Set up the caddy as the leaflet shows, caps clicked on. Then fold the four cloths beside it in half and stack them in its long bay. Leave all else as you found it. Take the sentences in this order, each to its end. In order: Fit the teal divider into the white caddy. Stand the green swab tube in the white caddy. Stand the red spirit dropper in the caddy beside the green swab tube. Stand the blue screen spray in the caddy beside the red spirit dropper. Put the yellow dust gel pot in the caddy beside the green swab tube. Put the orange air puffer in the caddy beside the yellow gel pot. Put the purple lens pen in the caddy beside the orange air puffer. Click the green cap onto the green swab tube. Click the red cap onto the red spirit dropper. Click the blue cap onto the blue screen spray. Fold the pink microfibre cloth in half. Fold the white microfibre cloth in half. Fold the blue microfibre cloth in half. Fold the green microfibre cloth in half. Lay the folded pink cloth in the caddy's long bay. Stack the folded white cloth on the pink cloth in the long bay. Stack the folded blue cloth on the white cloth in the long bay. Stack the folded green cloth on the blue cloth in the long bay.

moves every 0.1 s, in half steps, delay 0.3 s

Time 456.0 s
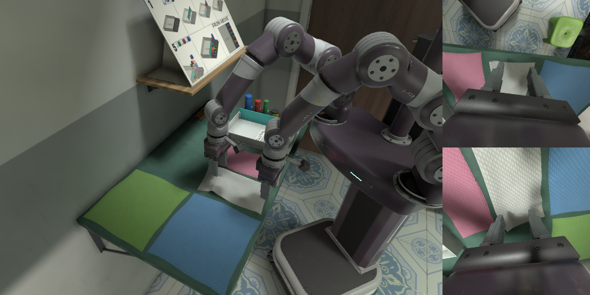C540 R491669411500600500448500415050e539562430 L530668383500600500448500414050e575557375

B551530509
B544526508
B535521506
B526515504
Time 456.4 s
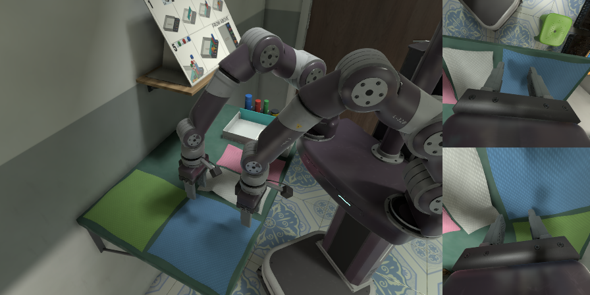C540 R473669387500600500450501413050e521562407 L513668359500600500451500413050e559557353

B515508502
hold
hold
hold
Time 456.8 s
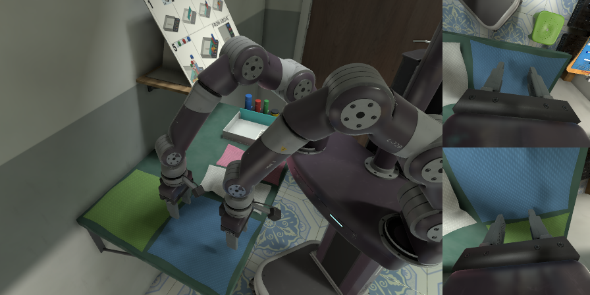C540 R464669371500600501451501413050e510561391 L504668345500600500452500412050e549556338

hold
hold
hold
hold
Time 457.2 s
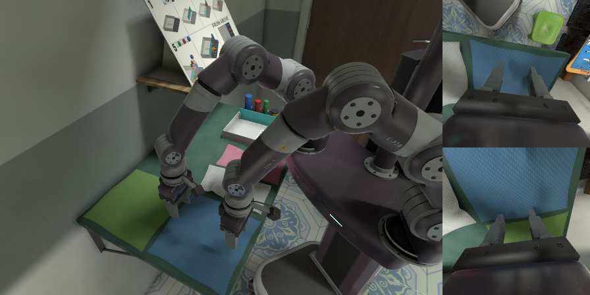C540 R464669372500600500451500413050e509561390 L504668345500600500452500412050e547557337

hold
R503504499 L502504501
R499512496 L499514497
R498522493 L497524497
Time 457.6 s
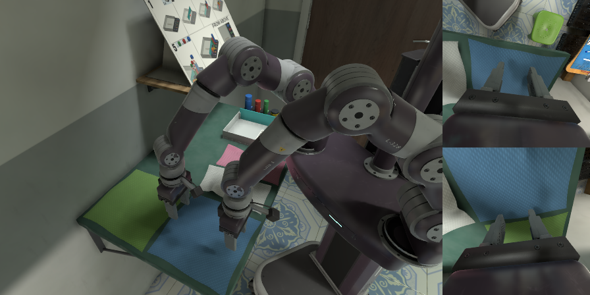C540 R463669372500600500451500413050e508561390 L504668345500600500452500412050e547557337

R499530491 L497530497
R501534490500498500500 L497530497
R501530490 L499530497
R503524492 L499524497499498502500
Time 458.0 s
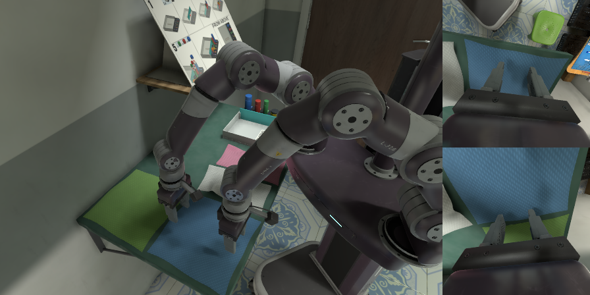C540 R463674370501600500451501413050e506565389 L503673345500600500452500412050e544560337

R501516496 L501516498
R501508498 L500508500
R501500498502500501500
hold
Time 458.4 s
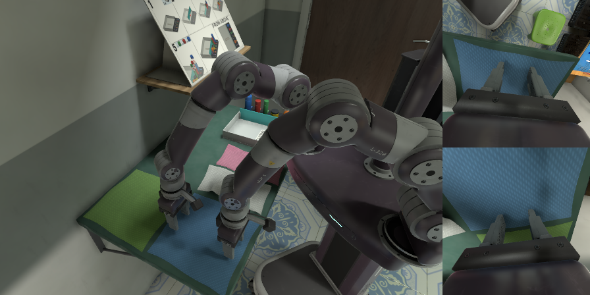C540 R463679369501600501452501412050e505568387 L502678344500600500453500412050e542563338

hold
R502500501
R503504503 L504504501
R504510506 L504510501
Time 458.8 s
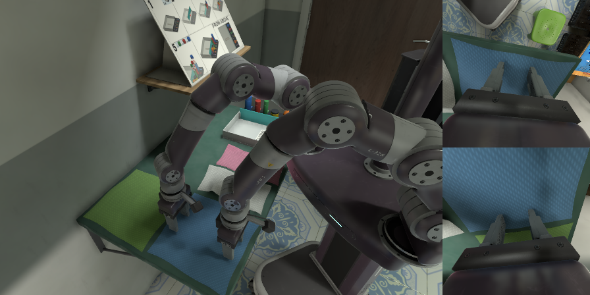C540 R462680369500600501452501412050e504569386 L502679344500600500453500412050e541564338

R503512503 L504512501
R503512503 L504510501
R502508501 L502508501
R502504501 L502506501
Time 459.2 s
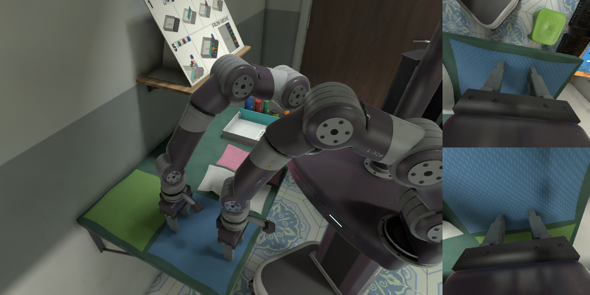C540 R463682369501600501452501412050e503570386 L503680345500600500453500412050e541565338

R502506501 L502504501
hold
R502504501
hold
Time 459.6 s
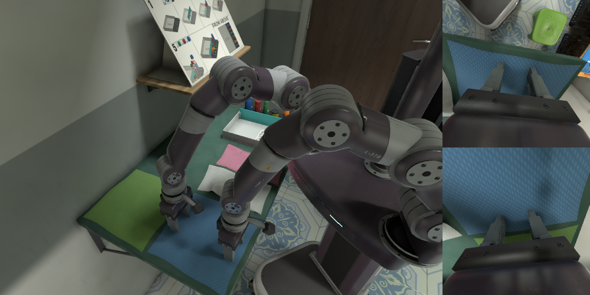C540 R463683369500600501452501412050e503571386 L503682345500600500453500412050e540566338

L503504499
hold
hold
R502504501500500500500
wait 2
R503504499500500500500
hold
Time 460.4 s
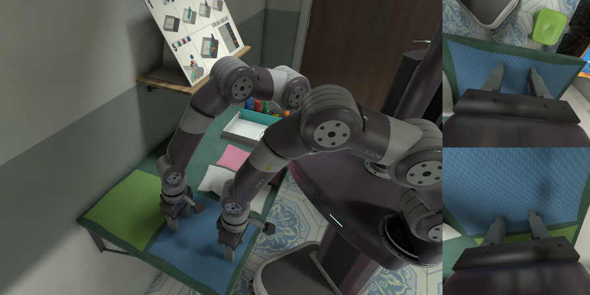C540 R463683369500600501452501412050e503571386 L503682345500600500453500412050e540566338

hold
R502502501500500500492 L502504501500500500492
hold
R503504499500500500492 L503504499500500500492
hold
R503504499498500499492 L503502499500500500492
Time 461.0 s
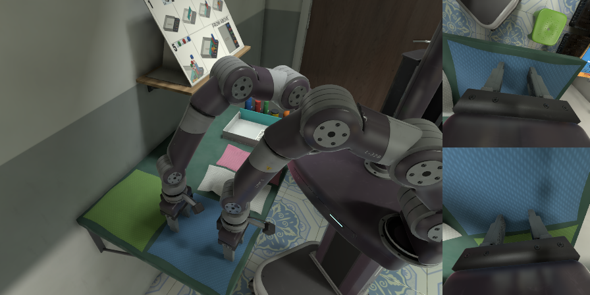C540 R463683370500600501452501412043e503571387 L503682345500600500453500412043e540566338

hold
R503504499500500500492 L503504499500500500492
hold
R503502499500498500492 L503504499500500500492
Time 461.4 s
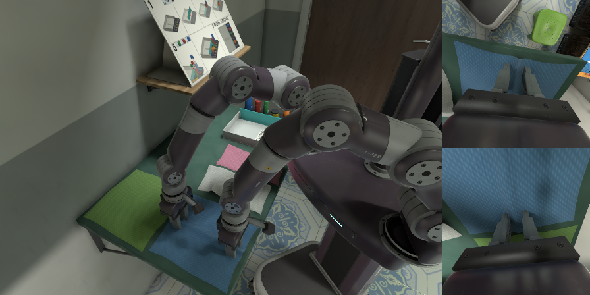C540 R463683370500600500452500412028e503571387 L503682345500600500453500412028e540566338

hold
R503504499500500500495 L503504499500500500494
hold
R503504499500500500497 L502504501502500501497
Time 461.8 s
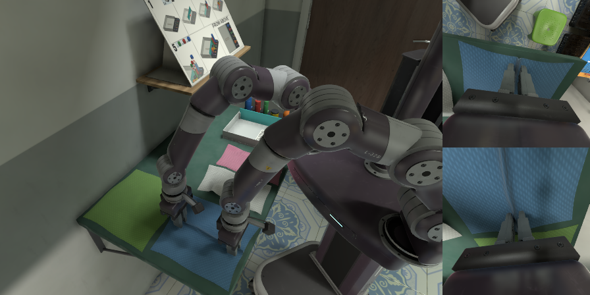C540 R463683369500600500453500412013e503571387 L503682345500600500453500412013e540566338

hold
L503504499500500500500
hold
R503504499500500500497 L502504501500500500497
